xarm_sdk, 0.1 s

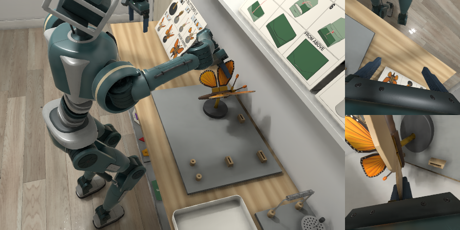R 599 -243 173, 16 -77 -62, 24 64 -73, 3. L 380 182 280, 0 0 -100, 0 100 0, 110. Base. Camera -310 -868 1003, 47 50 -73, 79 -61 10
right.set_servo_cartesian([598.6, -242.9, 172.7, -130.2, 16.5, 178.4])
right.set_gripper_position(25)
left.set_servo_cartesian([379.8, 181.8, 279.9, 180.0, 0.2, -179.9])
left.set_gripper_position(850)
base.move(0.0, 0.0, 0.0)

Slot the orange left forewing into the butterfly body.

right.set_gripper_position(265)
left.set_servo_cartesian([379.8, 181.9, 279.9, 180.0, 0.2, -179.9])
